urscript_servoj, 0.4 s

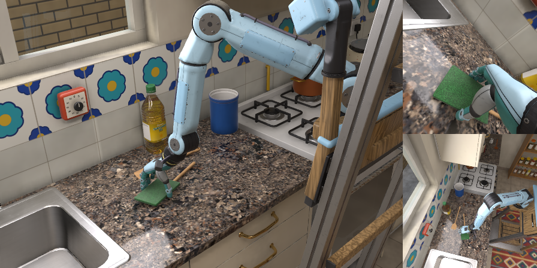R joints -36 59 5 112 31 -31 -14, 661 304 26, 0 0 -100, 95 32 0, 87, tips 15 -5 124, 21 97 126, 4 97 126, -12 100 121, -28 93 108. Torso joints 867. Camera -434 1013 915, 68 -57 -47, -66 -75 -4
servoj([-0.6209, 1.0348, 0.0951, 1.9495, 0.5430, -0.5464, -0.2499])
rq_move(24)
set_thumb([0.015, -0.005, 0.124])
set_index([0.021, 0.097, 0.126])
set_middle([0.004, 0.097, 0.126])
set_ring([-0.012, 0.100, 0.121])
set_little([-0.028, 0.093, 0.108])
set_torso([0.867])

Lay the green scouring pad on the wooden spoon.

servoj([-0.6191, 1.0339, 0.0958, 1.9519, 0.5410, -0.5478, -0.2490])
rq_move(34)
set_thumb([0.015, -0.001, 0.125])
set_index([0.021, 0.096, 0.126])
set_middle([0.004, 0.096, 0.126])
set_little([-0.028, 0.094, 0.108])
